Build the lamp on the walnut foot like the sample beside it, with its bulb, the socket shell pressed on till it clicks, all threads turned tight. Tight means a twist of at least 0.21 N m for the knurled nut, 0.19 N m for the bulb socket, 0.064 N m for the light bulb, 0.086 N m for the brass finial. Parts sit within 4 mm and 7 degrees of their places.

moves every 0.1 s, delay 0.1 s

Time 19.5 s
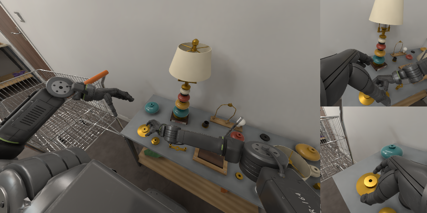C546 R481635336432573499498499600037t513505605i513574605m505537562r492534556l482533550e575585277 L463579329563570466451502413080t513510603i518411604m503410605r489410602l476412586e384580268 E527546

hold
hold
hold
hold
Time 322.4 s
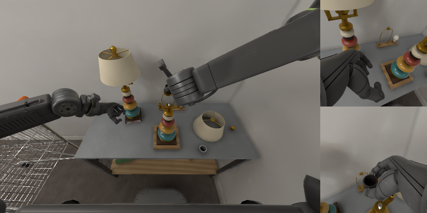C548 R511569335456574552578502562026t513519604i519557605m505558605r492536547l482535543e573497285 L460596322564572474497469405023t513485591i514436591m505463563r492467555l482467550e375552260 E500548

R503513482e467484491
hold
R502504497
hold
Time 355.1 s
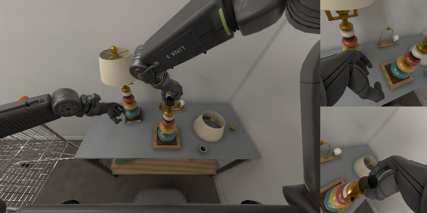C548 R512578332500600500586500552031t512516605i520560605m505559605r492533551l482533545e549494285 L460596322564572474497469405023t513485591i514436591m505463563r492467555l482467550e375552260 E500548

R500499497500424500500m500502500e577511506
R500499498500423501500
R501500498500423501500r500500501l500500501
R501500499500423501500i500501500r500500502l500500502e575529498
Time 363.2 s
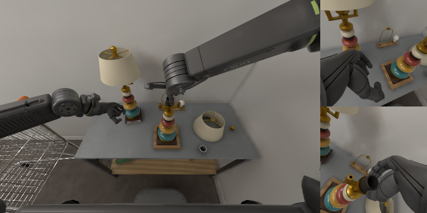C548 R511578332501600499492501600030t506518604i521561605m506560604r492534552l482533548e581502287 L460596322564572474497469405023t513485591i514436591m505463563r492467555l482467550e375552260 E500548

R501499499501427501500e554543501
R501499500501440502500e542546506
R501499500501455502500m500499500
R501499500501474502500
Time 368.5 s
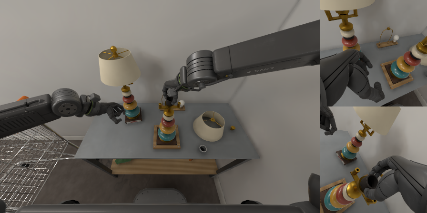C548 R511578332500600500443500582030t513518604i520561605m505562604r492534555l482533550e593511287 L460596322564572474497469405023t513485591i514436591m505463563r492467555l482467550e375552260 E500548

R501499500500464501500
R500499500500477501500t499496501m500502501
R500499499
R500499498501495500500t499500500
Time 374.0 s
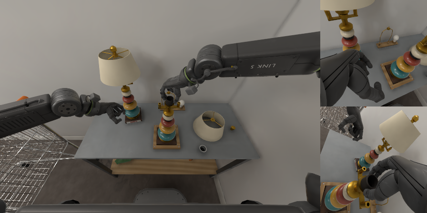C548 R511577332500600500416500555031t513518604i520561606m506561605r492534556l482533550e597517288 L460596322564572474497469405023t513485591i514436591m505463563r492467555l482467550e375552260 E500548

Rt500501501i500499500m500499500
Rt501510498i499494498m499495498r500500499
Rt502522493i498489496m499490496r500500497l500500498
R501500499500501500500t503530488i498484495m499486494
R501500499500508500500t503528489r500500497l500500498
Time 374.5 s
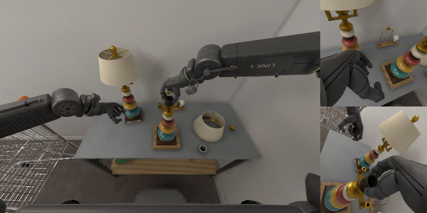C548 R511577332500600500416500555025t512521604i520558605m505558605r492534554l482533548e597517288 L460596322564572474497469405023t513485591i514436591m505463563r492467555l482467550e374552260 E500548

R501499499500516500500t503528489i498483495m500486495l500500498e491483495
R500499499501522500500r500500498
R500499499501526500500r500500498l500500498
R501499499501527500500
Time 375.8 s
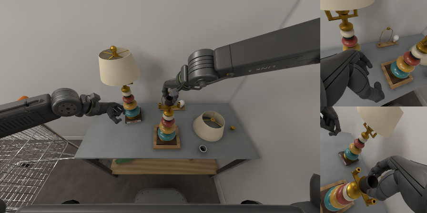C548 R511577332500600500446500584024t507521604i521557605m506558605r491535548l482535543e590507286 L460596322564572474497469405023t513485591i514436591m505463563r492467555l482467550e375552260 E500548

Rt512523493i497488497m499489496r500501499
Rt504508499i499496499m500496499r500501500
Rt499500500i500501500m500501500r500499500
Rt500499500i500501500m500501500r500499500
Rt500499500i500502500m500502500
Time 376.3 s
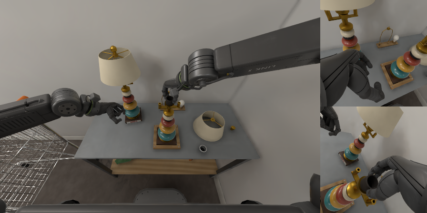C548 R511577332500600500447500585028t506519604i522559606m506560605r491535547l482535543e590507286 L460596322564572474497469405023t513485591i514436591m505463563r492467555l482467550e375552260 E500548

Rt501498500i500502500m500502500
Rt501494500i499505500m500505500r500500501l500500501
Rt503495500r500499503l501498502
Rt504497500m500502500l500499504
Rt504500501r500499505l500499503
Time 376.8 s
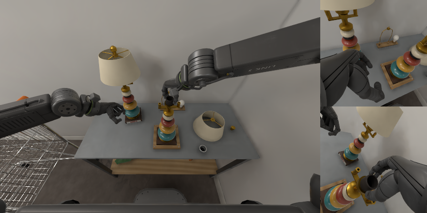C548 R511577332500600500447500585037t509514604i521564606m506564605r491534549l482533545e590507286 L460596322564572474497469405023t513485591i514436591m505463563r492467555l482467550e375552260 E500548

Ri499500500r500500504
Rt502501500r500500503l500500501
Rm499500500r500500502l501500501
Rl501500501
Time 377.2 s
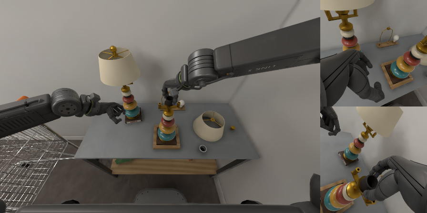C548 R511577332500600500447500585037t512515604i520564606m505564605r492533555l482533549e590507286 L460596322564572474497469405023t513485591i514436591m505463563r492467555l482467550e375552260 E500548

Rr500500501l500500501
Rl500500501
Rl500500501
Rt500497500i500502500m500502500l500500501
R501500499500496500500t500495500i500505500m500505500
R500502499500492500500t500495500l501500501
R500503499500489500500
R500504499500488500500
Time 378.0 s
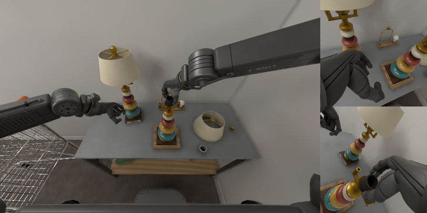C548 R511578332500600500443500582046t512510604i520569606m505569605r492533555l482533550e591508287 L460596322564572474497469405023t513485591i514436591m505463563r492467555l482467550e375552260 E500548

R501507499500488500500
R501509499500488500500
R501512498500488500500e504509505
R501511499500489501500
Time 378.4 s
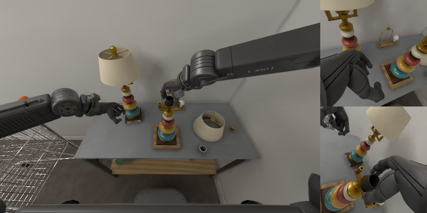C548 R511580332501600500432500573047t512510604i520569606m505569605r492533555l482533550e593511288 L460596322564572474497469405023t513485591i514436591m505463563r492467555l482467550e375552260 E500548

R501508499500492501500
hold
R501501499501498500500
Rt500504500i500497500m500497500
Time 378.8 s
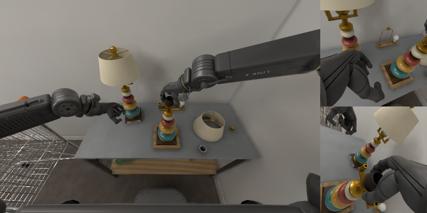C548 R511583332500600500427500568047t512510604i520569606m505569605r492533555l482533550e593513288 L460596322564572474497469405023t513485591i514436591m505463563r492467555l482467550e374552260 E500548

R500500498t500506500i500495500m500495500
R500500498500500500500m500495500
Rt500505500i500495500m500495500
Rt500499500i500494500m500497500
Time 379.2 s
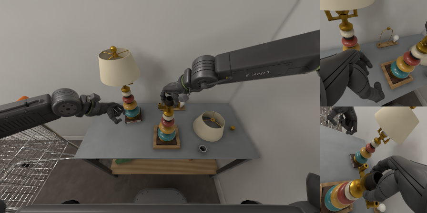C548 R511583332500600500426500568038t512514605i520564606m505564606r492533555l482533550e593513288 L460596322564572474497469405023t513485591i514436591m505463563r492467555l482467550e375552260 E500548

Rt501504499i500497499m500498499
Rt501512498i500495499m500495498r500501498l500500499
Rt502520496i499492498m500492497r500500497l500500498
R501499499500501500500t502520496i499491498m500491498
R501499499500508500500t502520496i499490498m500490498r500500498l501500498
R501499499500516500500r500500498l501500498
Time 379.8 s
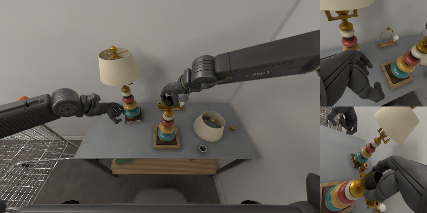C548 R511583332500600500427500568035t512515604i520563605m505563605r492533553l482533548e593513288 L460596322564572474497469405023t513485591i514436591m505463563r492467555l482467550e374552260 E500548

R501499499500522500500r500500498
R501499499500525500500i498490498m500490497r500500498l500500498
R501499499500527500500
R501499499501526500500t508519496r500500498l500500498
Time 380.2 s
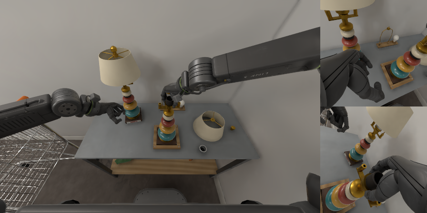C548 R511583332500600500444500583034t508516604i521562605m506563605r492533550l482533545e590510289 L460596322564572474497469405023t513485591i514436591m505463563r492467555l482467550e375552260 E500548

R501499500501520500500e485491502
Rt512519496m499489497r500501498l500501499
hold
Rt513520496l500501499
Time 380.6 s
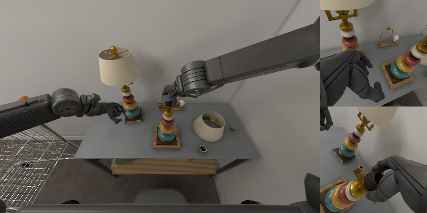C548 R511583332500600500461500592034t507516604i521562605m506563605r492534548l482534544e586508289 L460596322564572474497469405023t513485591i514436591m505463563r492467555l482467550e375552260 E500548

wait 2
Rt513521495i498490498m499491497r500501499l500501499
hold
Rt507511499i499495499m500495499
Rt499500500i500499500m501500500r500499501l500499501
R500499498t500499500i500501500m500501500
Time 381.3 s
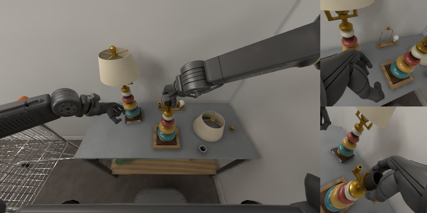C548 R511583332500600500461500592036t508514604i521563605m506563605r492535547l482535543e586507289 L460596322564572474497469405023t513485591i514436591m505463563r492467555l482467550e374552260 E500548

Rt500499500i500502500m500502500
Rt501498500i500502500m500502500
Rt501498500i500503500m500502500
Rt503495500i500505500m500505500r500500503l501499502
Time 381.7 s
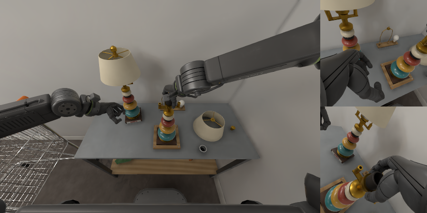C548 R511583332500600500462500592041t508512604i521565605m506566606r492534548l482534543e586507289 L460596322564572474497469405023t513485591i514436591m505463563r492467555l482467550e375552260 E500548

Rt504496500i499504500l501499503
Rr500499503
Rt502500500r500500504
Rl500500501
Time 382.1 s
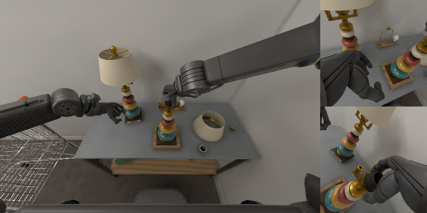C548 R511583332500600500462500593048t511509604i520569605m506570605r492533552l482533546e586507289 L460596322564572474497469405023t513485591i514436591m505463563r492467555l482467550e375552260 E500548

Rt501500500r499501503l500500501
Rr500500502l500500501
Rl500500501
Rr500500501l500500501
Rl500500501
Rl500500501
R501500499500495500500t501503500i500499500m499498500l500500502
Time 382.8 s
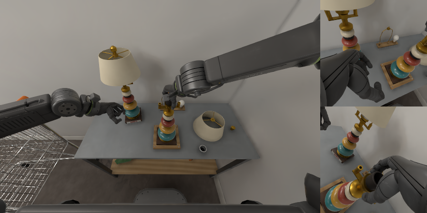C548 R511583332500600500462500593048t512509604i520569605m506570605r492534556l482533548e586507289 L460596322564572474497469405023t513485591i514436591m505463563r492467555l482467550e375552260 E500548

R501500499500488500500t501511500i500495500m499495499r500500499l501500500
R501500499500479500500t500504500i500498500m500498499r500500499l500500501
R502499499500473500500t500498500m501500500r499500500
R502499500500470500500m500501501r500500501
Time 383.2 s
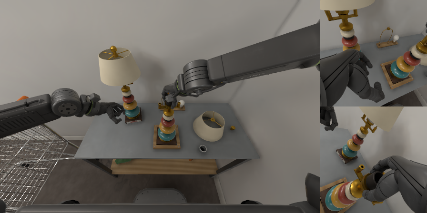C548 R511583332501600500443500582042t513512604i520567605m506567605r491534555l482533550e589509289 L460596322564572474497469405023t513485591i514436591m505463563r492467555l482467550e375552260 E500548

R501499500500471501500i500501500
R501499499500476501500e511512501
hold
hold
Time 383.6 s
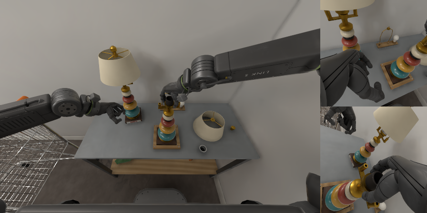C548 R511583332500600500425500566044t513511604i520567605m505568606r492534556l482533550e593513288 L460596322564572474497469405023t513485591i514436591m505463563r492467555l482467550e374552260 E500548

hold
R500500499t500505500i500495500m500494500
hold
Rt500505500i500495500m500494499
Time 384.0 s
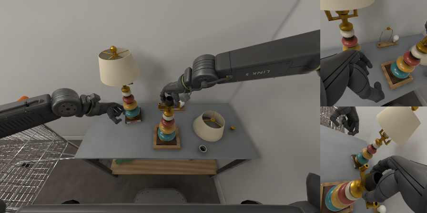C548 R511583332500600500424500565038t513513604i520564605m505564606r492534556l482533550e593513288 L460596322564572474497469405023t513485591i514436591m505463563r492467555l482467550e375552260 E500548

Ri500498500m500497499
Rt501514498i499494499m500493498r500500498l501500499
Rt502523495i499490498m500489497l501500498
R501500499500504500500t502526493i499488497m500488496r500500497
R501500499500512500500t502526493i499487497m500486496l500500498
R501500499500527500500r500500498l500500498
R501500498500546499500t503526493r500500498
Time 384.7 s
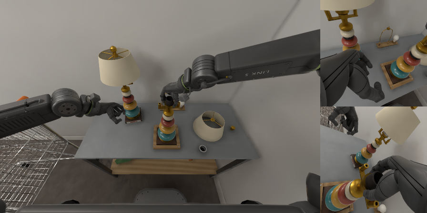C548 R511583332500600500429500570035t511515604i521563605m506563605r492534553l482533547e592511288 L460596322564572474497469405023t513485591i514436591m505463563r492467555l482467550e374552260 E500548

R501499499501554500500t506526493m499485495r500500498l501500498
R502499500501549500500e464480505
R502499500502535500500t513526493r500500498l500500498
R503499500501520500500
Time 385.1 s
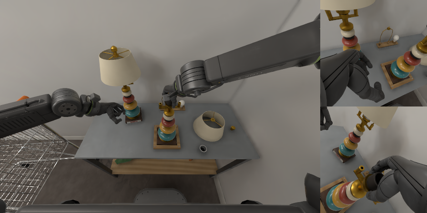C548 R511583332500600500475500597033t503516603i522561605m507563606r492534550l483533545e583505289 L460596322564572474497469405023t513485591i514436591m505463563r492467555l482467550e375552260 E500548

Rt518526493i496489498m498484495r500500498l500501498
hold
R500499498500502500500t518526492i496487497m499487495r500501499
hold
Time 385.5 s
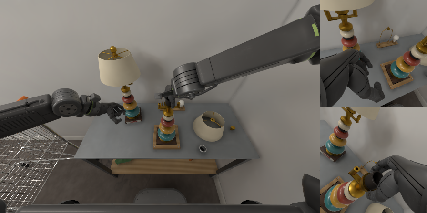C548 R511583332500600500483500599032t506517604i521562605m505561605r492534548l482534543e580504290 L460596321564572474497469405023t513485591i514436591m505463563r492467555l482467550e374552260 E500548

hold
Rt510513498i498493499m499493498
Rt499500500i501500500m500500501r500499500
Rt500499500i500501500m500501500
Rt501499500i500502500m500501500
Rt502498500i500502500m500502499
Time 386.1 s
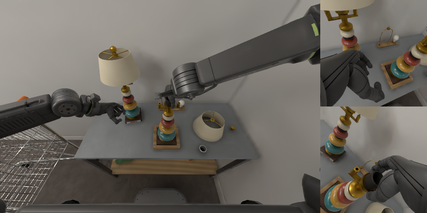C548 R511583332500600500484500599037t505514604i521564605m505563606r492533548l482534543e580504290 L460596322564572474497469405023t513485591i514436591m505463563r492467555l482467550e375552260 E500548

Rt501498500i500502500m500502500
Rt504493500i499506500m500507500r500500502l500499503
Rt505495501i499504500r500501504
Rt505497501m500503500r500500504
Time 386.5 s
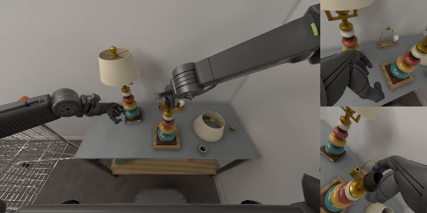C548 R511583332500600500484500599048t509509604i521569606m505569606r492534550l482533545e580504290 L460596322564572474497469405023t513485591i514436591m505463563r492467555l482467550e375552260 E500548

Rl500500504
Rr499500502
Rt501500500i499500500l500500503
Rr500500502
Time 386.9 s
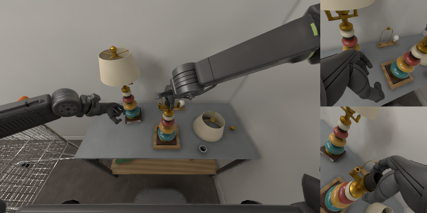C548 R511583332500600500484500599048t512509605i520569606m505570606r491534553l482533549e580504290 L460596322564572474497469405023t513485591i514436591m505463563r492467555l482467550e375552260 E500548

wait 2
Rr500500501 Lt500500501i500499502
Lt501504506i500494508m500499509
Lt501512512i502485513m499490527
Lt502520511i503482510m499465539
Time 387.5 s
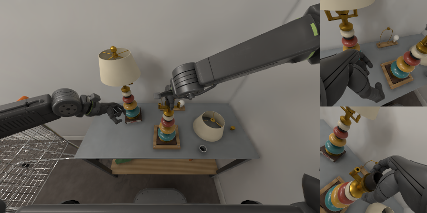C548 R511583332500600500484500599048t512509605i520569605m505570606r492533555l482533550e580504290 L460596322564572474497469405040t514494601i514423603m504459583r492467555l482467550e375552260 E500548

Lt500519506i506484504m500454530
Lt499512501m501460513
Lt498506499i503496499m501477501
Lm501491500
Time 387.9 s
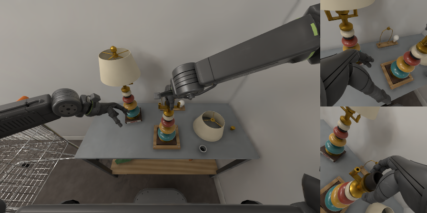C548 R511583332500600500484500599048t512509605i520569605m505570606r492533555l482533550e580504290 L460596322564572474497469405080t514509604i520412605m505414605r492467555l482467550e375552260 E500548

hold
hold
hold
R501483499 L515504496503511503500t500490501i500504500m500505500
R502467498 L529508492505522506500t500484501i500510500m500511500
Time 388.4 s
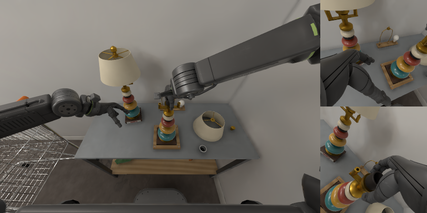C548 R511581332500600500484500599048t512509605i520569605m505570606r492533555l482533550e580504289 L462597321562573472493470405076t513505604i519418606m505414606r492467555l482467550e375552261 E500548

R507453497499500503500 L543513488508532509500t500485501m500511500
R516452495497500507500 L550516484510536511500t499495500i501505499m500511500
R535472491493500515500e557514471 L555520480512537510500t499497500i501496499m500501500
R553496485489500522500e578538466 L558523476513537509500t500491500i500499500m500502500r500499499l500500499
